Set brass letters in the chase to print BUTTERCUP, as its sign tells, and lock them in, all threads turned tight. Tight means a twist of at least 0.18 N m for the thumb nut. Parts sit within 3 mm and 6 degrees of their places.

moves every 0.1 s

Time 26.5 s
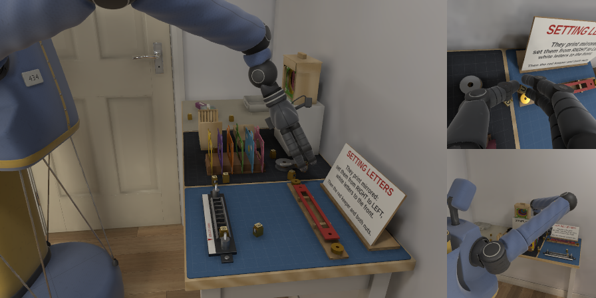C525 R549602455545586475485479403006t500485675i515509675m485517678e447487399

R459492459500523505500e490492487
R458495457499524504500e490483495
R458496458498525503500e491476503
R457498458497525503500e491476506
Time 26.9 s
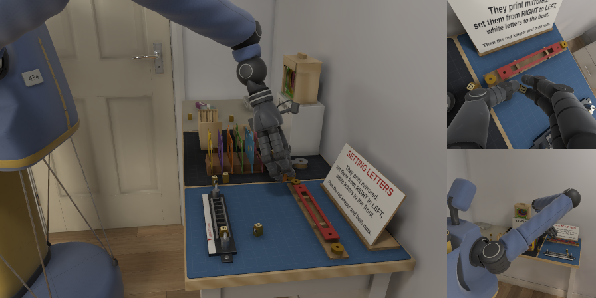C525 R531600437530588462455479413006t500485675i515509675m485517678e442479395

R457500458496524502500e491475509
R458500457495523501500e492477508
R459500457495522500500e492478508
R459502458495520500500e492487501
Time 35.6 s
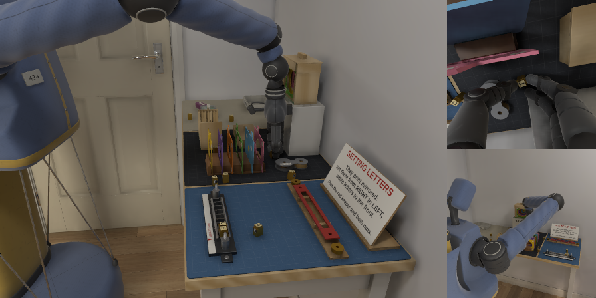C525 R537613498507600501512498599013t500482677i515518678m485517678e458494422

Rt500503499i500497499m500498499
Rt500503498i500496498m500498499
Rt500506498i500494498m500496499
Ri500494498
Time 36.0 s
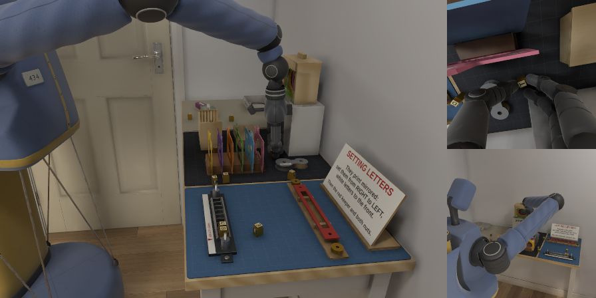C525 R537613498507600501512498599010t500483676i515517678m485514677e458494422

hold
Rt500504499i500493498
R499496501
R499488501
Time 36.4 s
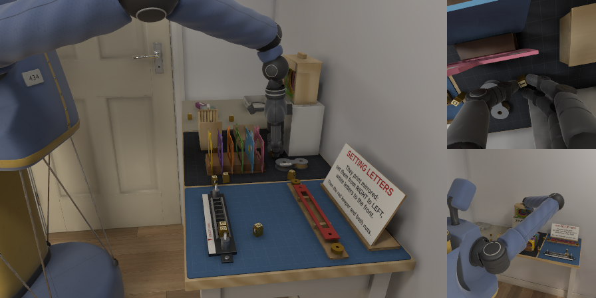C525 R537612498507600501512498599008t500484676i515517679m485512677e458494421

R498477500500498500500e497489502
R497464495500495500500e492479498
R494455490500492500500e488472494
R491448482500489501500t500505498i500492497m500499499e484470487
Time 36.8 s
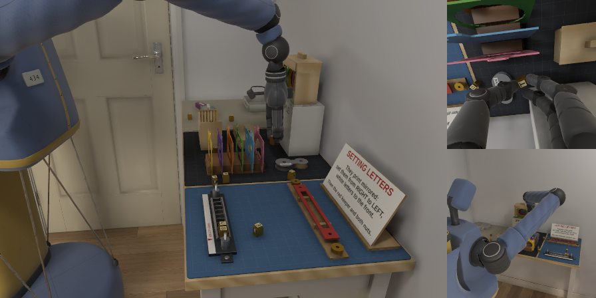C525 R535596495507600502503498600008t500484676i515517679m485512677e454485419

R487447475499486501500t500506498m500498499e481469482
R485450467499484501500t500507497i500491497m500497499e478470477
R482454462499482501500t500508497i500490496
R479463456499480501500i500489496m500498499
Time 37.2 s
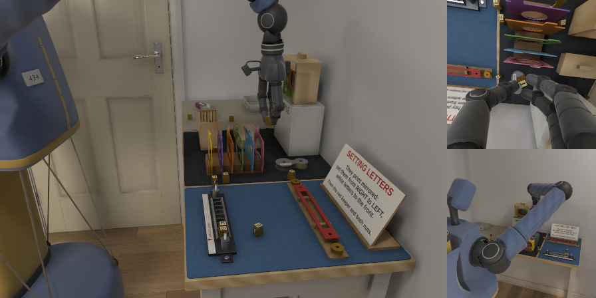C525 R529576480506600503479498598006t500485676i515517678m485509676e444471408

R477473451499479501500
R475484447499479501500m500499500e471487461
R474492444499479501500e470490460
R474499445500478501500e471497459
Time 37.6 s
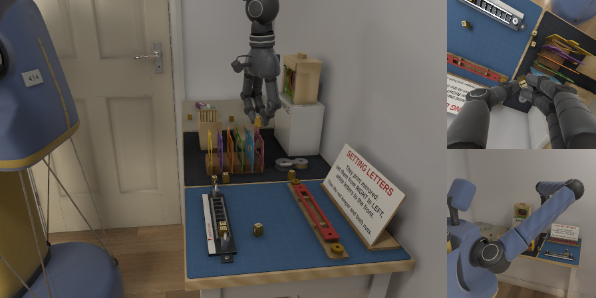C525 R518571457504600504450499586005t500485676i515517678m485509676e430464390

R474505445500478501500e472502459
R474511445499479501500e473506461
R475515447499479501500e474508463
R475521449500479501500e475511464
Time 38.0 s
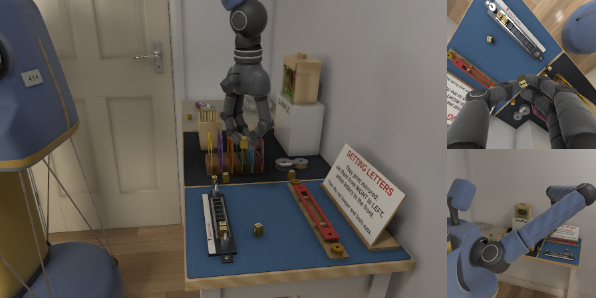C525 R508577433502600505425498566005t500485676i515517679m485508676e417465372

R476524450500481500500e476514466
R477528451499482500500
R478531455500484500500e481532464
R481534462500486500500e486536467
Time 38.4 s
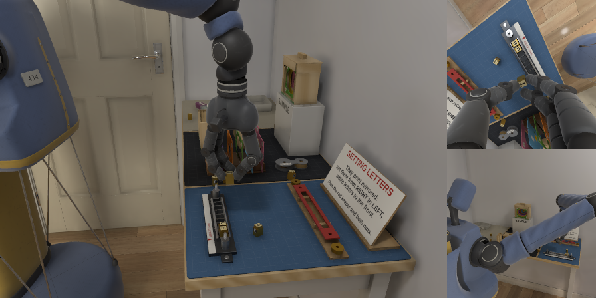C525 R498590413501600507411498545005t500485676i515517678m485508676e407474357

R484537468500489500500e490529476
R490533480499492500500e496525484
R494528491499495500500e502530487
R497520498e504526491
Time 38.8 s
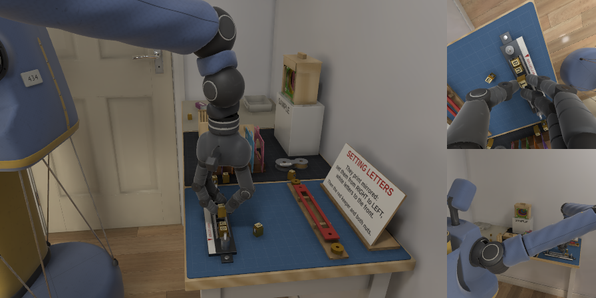C525 R495604405500600506406498535005t500485676i515517678m485508676e404485348

R499513500e503514496
R500505501
hold
R499499501
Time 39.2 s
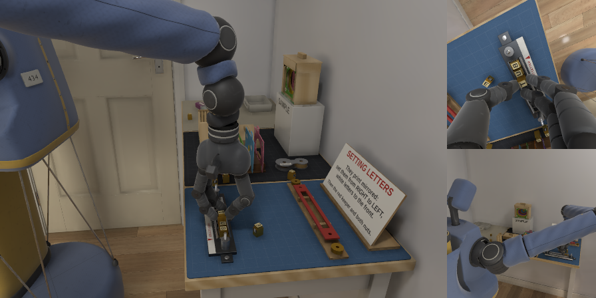C525 R495607405500600506406498535005t500485676i515517679m485508676e404489347

hold
hold
hold
hold
R500500502500501502500
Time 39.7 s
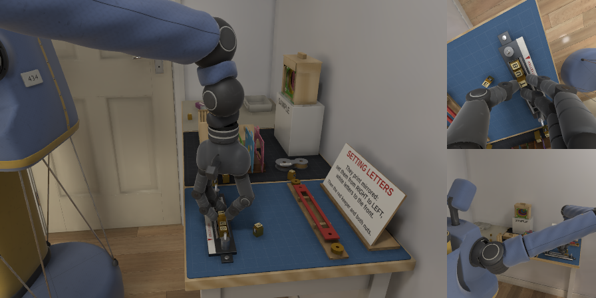C525 R495607405500600506406497535005t500485676i515517679m485508676e404489347

R501502502500502504500
R501504502499502504500
R500504501
R499503501
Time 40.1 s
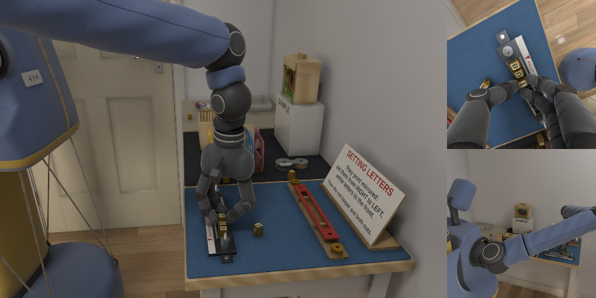C525 R495609405495600505407493537005t500485676i515517679m485508676e408489350

R498503500
hold
R499500501
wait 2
R500501501t500503499i500494498
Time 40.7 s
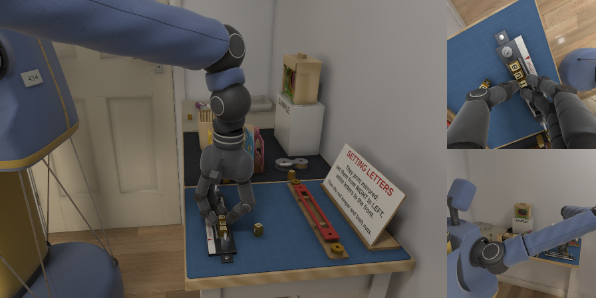C525 R495610405495600505407494537005t500485676i515517678m485508676e408490350

Rt500499500i500499500
Rt500498500i500501500m500502500
Rt500497500i500503500m500503500
Rt500497500i500504500m500505500
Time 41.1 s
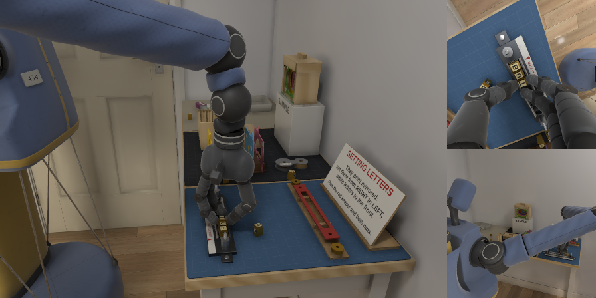C525 R495610405495600505407493537008t500483676i515518678m485509676e409490350

hold
Ri500505501
hold
Ri500506501
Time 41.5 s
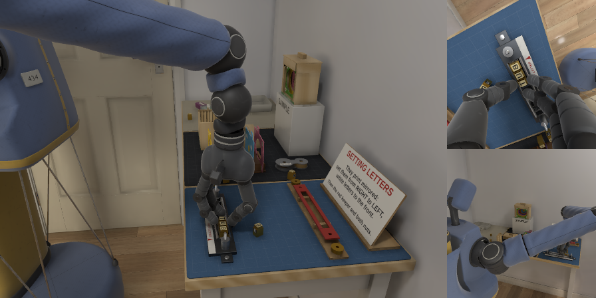C525 R495610405495600505407494537014t500480676i515520677m485513676e409490350

Ri500506502
Rt500499500i500501501m500503501
Ri500497500m500505502
Rt500498500m500506502
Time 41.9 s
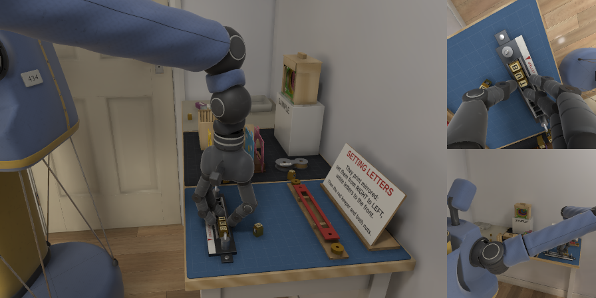C525 R495611405495600505407494537017t500480676i515523679m485516676e409490350

R499492501t500497500i500498499m500506501
R499483501m500505501
R494477510500499500500
R486477524500498499500
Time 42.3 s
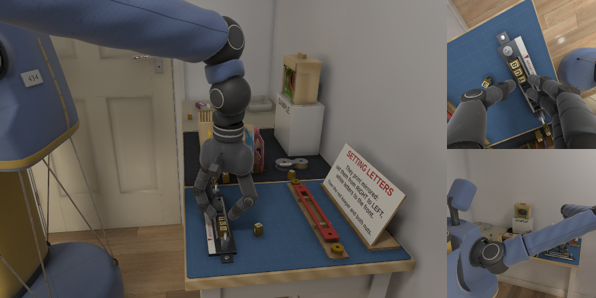C525 R494605406495600506407494537022t500477676i515521678m485521678e407488350

R479480539500496499500e499489504
R473485548500494500500e503488508
R471489553500493500500e507490510
R470492554500492500500e510493511
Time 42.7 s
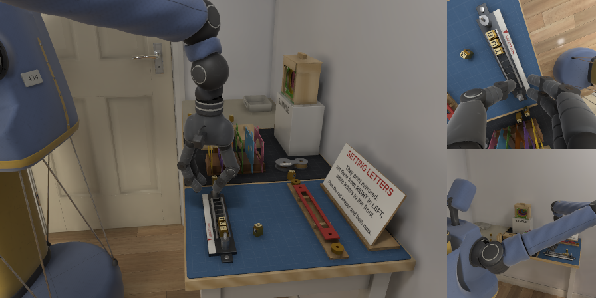C525 R484599425497600505404495529022t500477676i515521678m485522678e408482353

R469493555500491500500e512493513
R469493555501491500500e513492515
R470494554501491500500e515492517
R470494556501490500500e518491522
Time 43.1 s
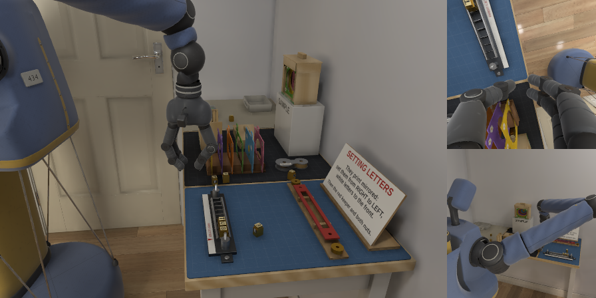C525 R471596448497600504401497516022t500477676i515521678m485522678e413477360

R471495557500489500500e522491526
R473495557500488500500e524491530
R474495557501488500500e524491532
R475496558501489500500e524491536
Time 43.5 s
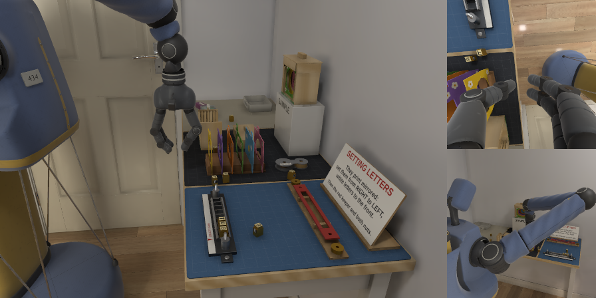C525 R461595468498600503400498502022t500477676i515521678m485522678e424472374

R478497559501489500500e526491541
R482498560500488500500e528493546
R487498561500488499500e528494550
R491499562501488499500e527496552
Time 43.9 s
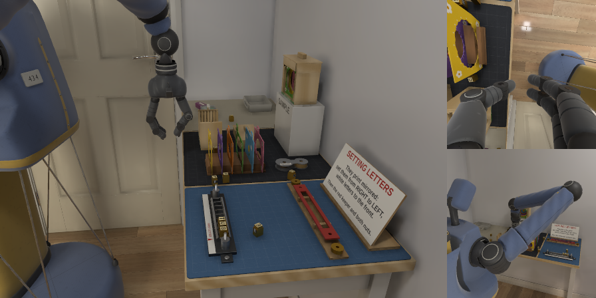C525 R453594493498600502401498485022t500477676i515521678m485522678e435467396

R495500562501488500500e525497555
R498501561500488500500e523499557
R500502562500489499500e521501557
R502502562500489499500e518502557
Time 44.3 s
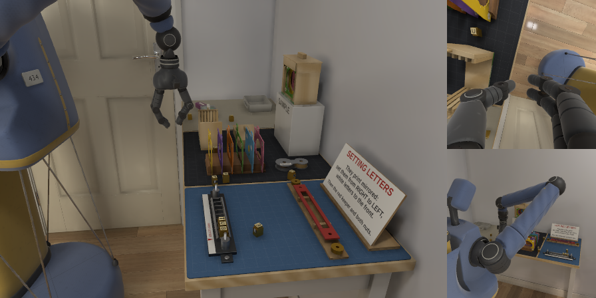C525 R452595522499600501406499466022t500477676i515521678m485522678e445465422

R504502562501489499500e514502557
R505502561501490499500
R506502561500490499500
R506503561500491499500
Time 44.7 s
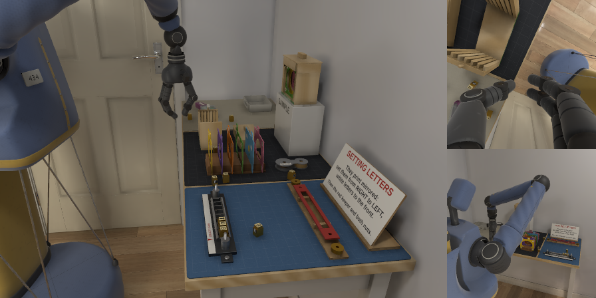C525 R454596549499600500413499451022t500477676i515521678m485522678e450466449

R507503561500491499500e503505558
R507503561501491499500e500505558
R507504559501493498500e499507555
R506505554500494499500e498510551
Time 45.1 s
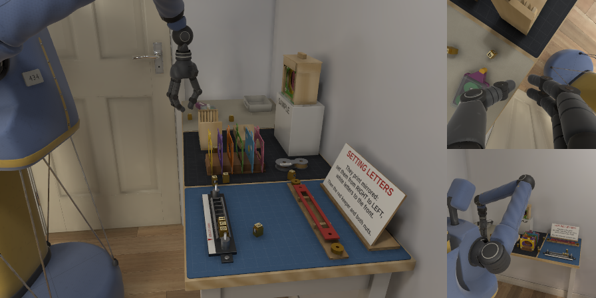C525 R457598574500600500419500441022t500477676i515521678m485522678e450468474

R506506546500495499500e497510544
R505507537501497499500e498511534
R503508524501498499500
R501509510
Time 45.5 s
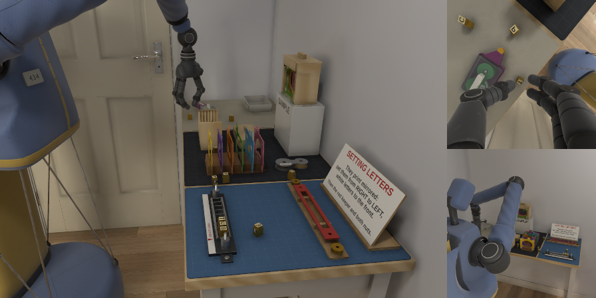C525 R459601591500600499423499437022t500477676i515521678m485522678e449472490

R500507501
R499504499
hold
hold
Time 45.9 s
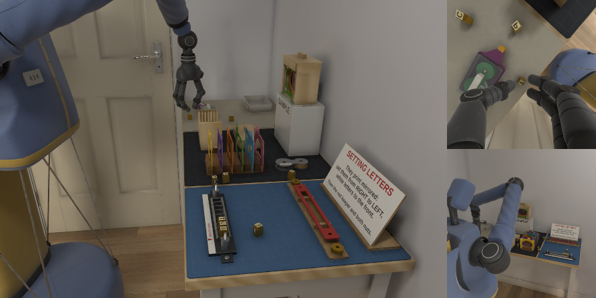C525 R459604591500600500423500436022t500477676i515521678m485522678e450473491

R499499500
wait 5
R499500499
hold
R499499499
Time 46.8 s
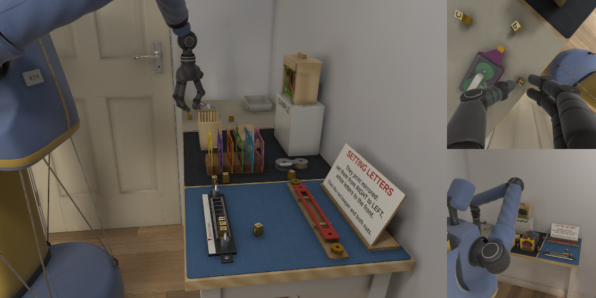C525 R459604591500600500423500436022t500477676i515521678m485522678e450473491

hold
hold
R500506500
R501513501500500499500
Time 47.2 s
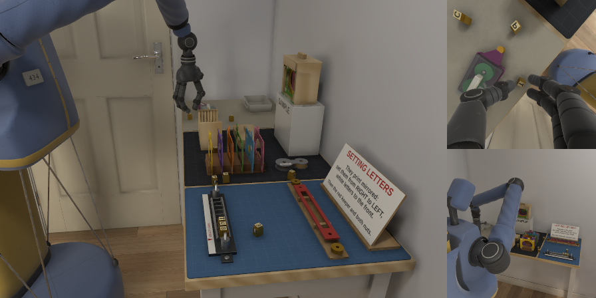C525 R459606591500600500423500436022t500477676i515521678m485522678e450474491

R500516501
R499515501
R499511500
R499506500
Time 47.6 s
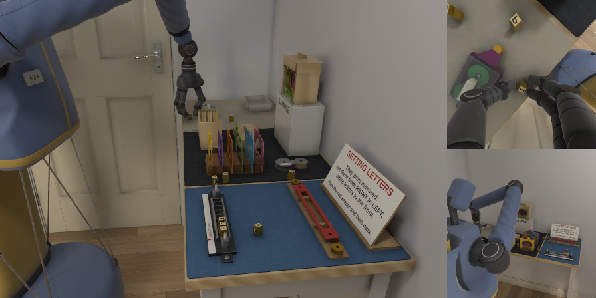C525 R460612591501600500423501436022t500477676i515521678m485522678e452478492

R499502500
hold
hold
Rt500504500i500496500m500495500
hold
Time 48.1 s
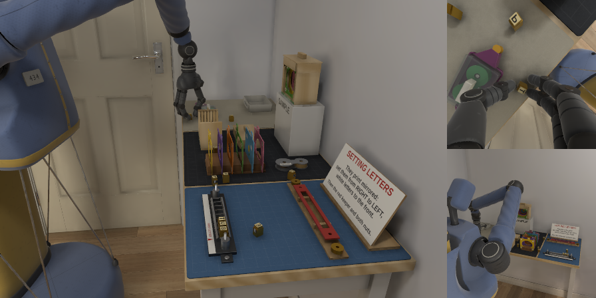C525 R460612591501600500423501436021t500477676i515521678m485521678e452479492

Rt500504500i500496500
Rt500504500i500496500m500495500
Rt500504500i500496500
Rt500501500i500499500m500499500
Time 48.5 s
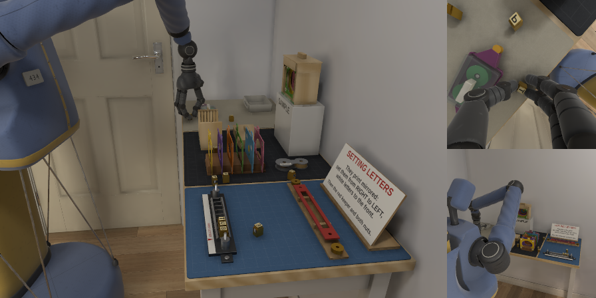C525 R460612591501600500423501436012t500482677i515516678m485517679e452479492

Rt500504498i500498499m500496498
Rt500507497i500496498m500493497
Rt500508497
Rt500508497i500495498m500491497
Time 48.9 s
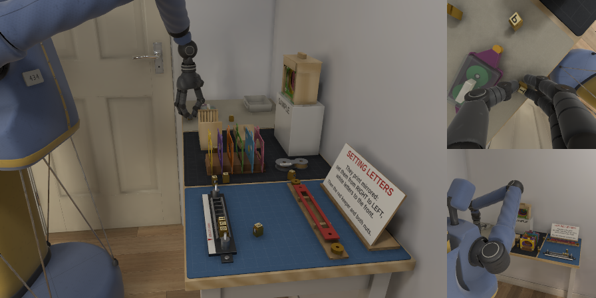C525 R460612591501600500423501436008t500484676i515512676m485517678e452479492

hold
hold
R498490497500501500500
R496481493500503500500m500490496
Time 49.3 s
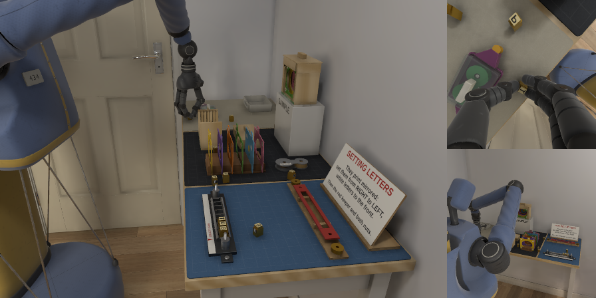C525 R460611591501600500423501437006t500484675i515510675m485517678e452478492

R490478479500508500500
R483482465500512500500e503489464
R479486453500516500500e505491453
R477489447500520501500e506495447
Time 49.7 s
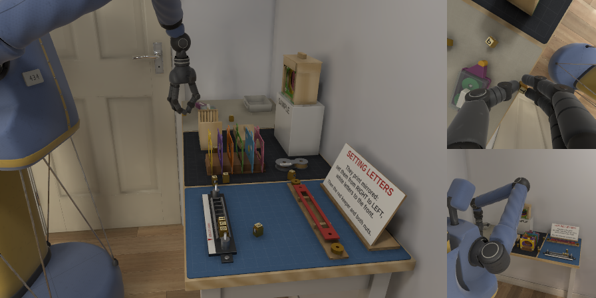C525 R454604577502600500413502450006t500484675i515509675m485517678e452473478

R479491444500523501500e505498444
R482493443500525501500e504500443
R487494442500528501500e502502441
R492495441500529501500e499503440
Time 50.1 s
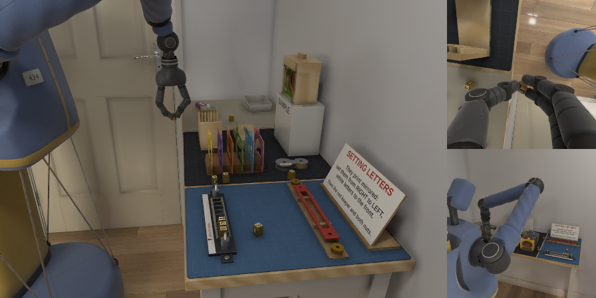C525 R446601553502600501401502485006t500484675i515509675m485517678e454472453

R496497440499530501500e497505439
R499497440499532502500e494506438
R503498441499533502500e491507437
R506498441500533501500e487508438
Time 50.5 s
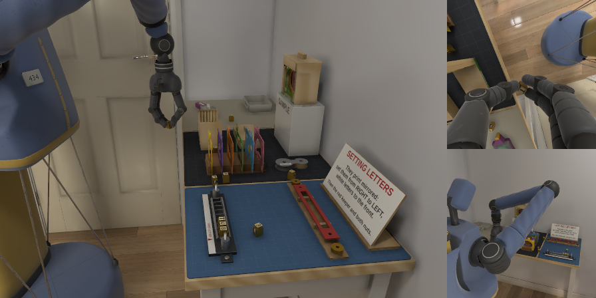C525 R446600527501600501405500531006t500484675i515509675m485517678e451474426

R508499442500534501500e484508438
R510499442499535501500
R512499442499535501500
R514499443499535501500e477511443
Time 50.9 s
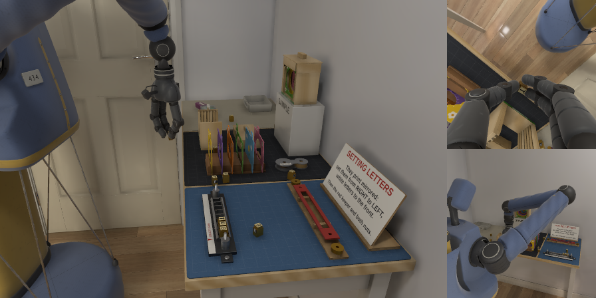C525 R451600502500600502432499574006t500484675i515509675m485517678e443477399

R515499443499535500500e474510446
R517499443499535500500e472511448
R518499445499534501500e472511452
R520499445499534501500e468496461
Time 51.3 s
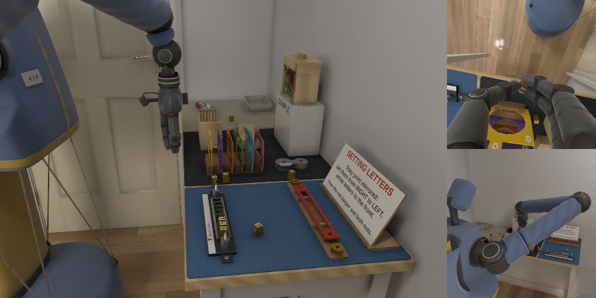C525 R458600477499600502478498598006t500484675i515509675m485517678e431482377

R522499446499533500500e468494466
R523499446499533500500e470503466
R525500447499531500500e475512467
R526500447499530500500e477514470
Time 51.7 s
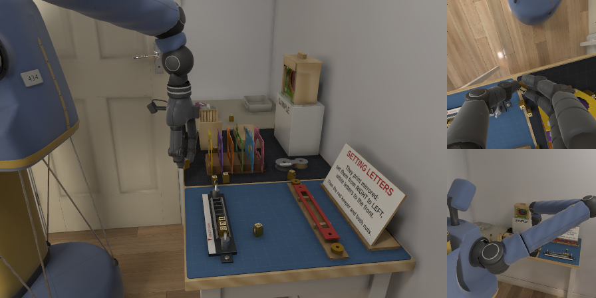C525 R468600454499600502526498597006t500484675i515509675m485517678e418482362

R527500447499529500500e479513474
R528500449499527500500e482513478
R528499449499525500500e485512482
R528500449499522500500e487511485
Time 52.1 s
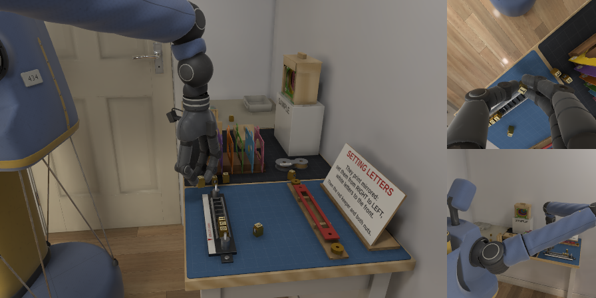C525 R480601431499600502563499578006t500484675i515509675m485517678e410487352

R527501452499519499500e490510488
R524502457499516499500e493510491
R519503467499512499500
R512507478499507500500
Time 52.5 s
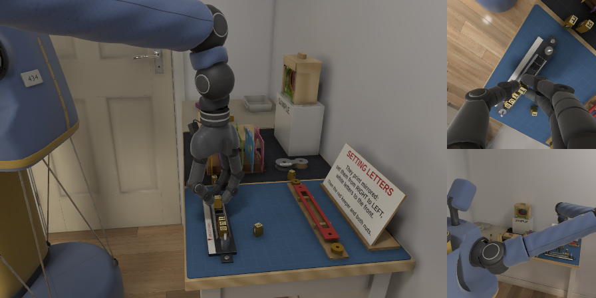C525 R491603412499600503580499560006t500484675i515509675m485517678e406491348

R506508490
R502508498
R500504501499500499500t500506498m500489496
R499501502
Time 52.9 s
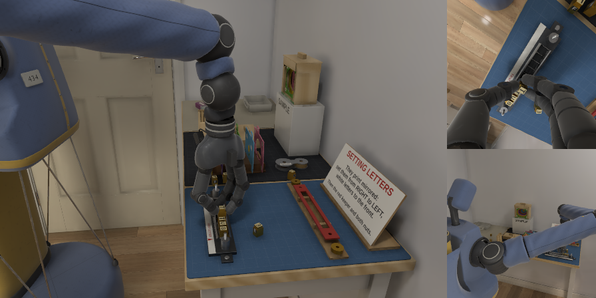C525 R492606409499600502581500558006t500484675i515509675m485517678e407493347

hold
R499499501
hold
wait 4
R499498502
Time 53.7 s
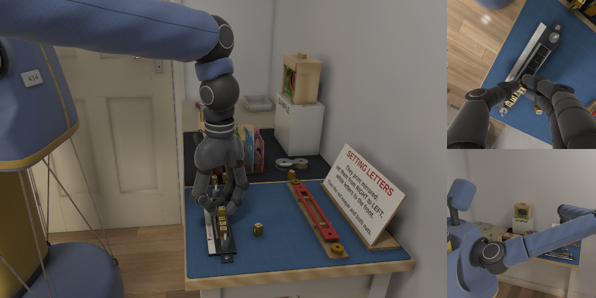C525 R492607409499600502581500558006t500484676i515509675m485517678e407493347

hold
R499498502
hold
hold
R498499500500499498500
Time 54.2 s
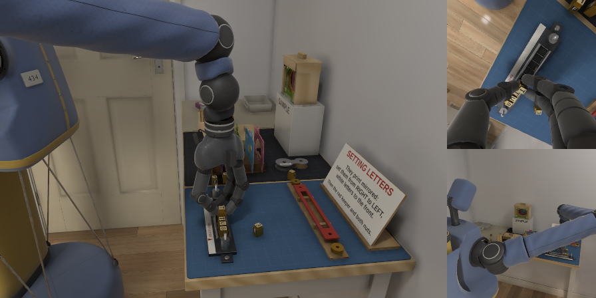C525 R492607409500600502581499558006t500484676i515509675m485517678e407493348

R497501500500498497500
R497502500
R499503501
R500503501
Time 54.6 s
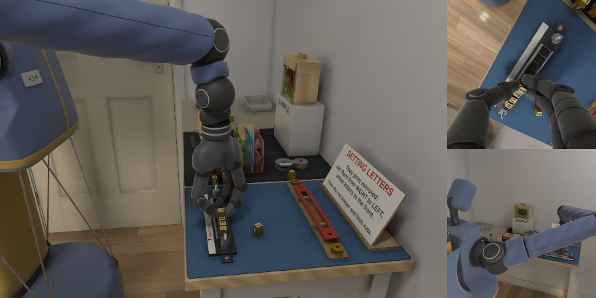C525 R492608409502600502580498560006t500484676i515509675m485517678e406494346

R499502501
R499501501
hold
hold
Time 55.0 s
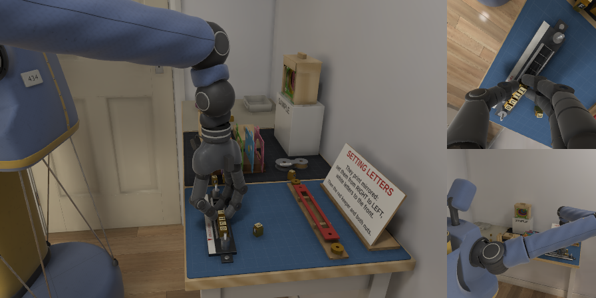C525 R492609409502600502580498560006t500484676i515509675m485517678e406495346

hold
R499498501t500503499m500494498
Rt500501500m500499500
Rt500498500i500502500m500502500
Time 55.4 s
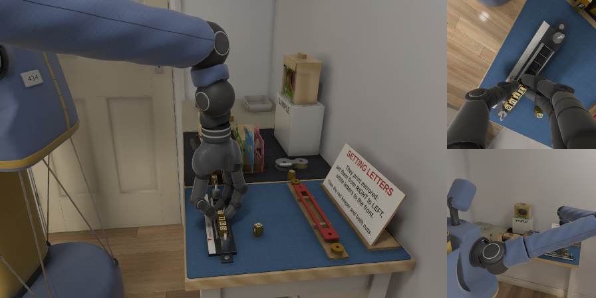C525 R492609409502600502580498560008t500483676i515509675m485518679e406495346

Rt500497500i500503500m500503500
Rt500497499i500504500m500503499
Rt500498500i500504501
Rt500498501i500506502m500501500
